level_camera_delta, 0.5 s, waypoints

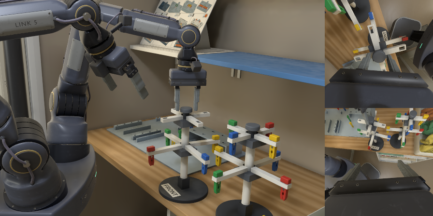R -86 192 840, 38 83 40, 72 0 -69, 110. L 82 299 1061, 0 100 0, -99 0 -11, 48. Base. Camera 597, 0 28 96, 100 -2 0

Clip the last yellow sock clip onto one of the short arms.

R500500500 L481474552500500500497 B500500500
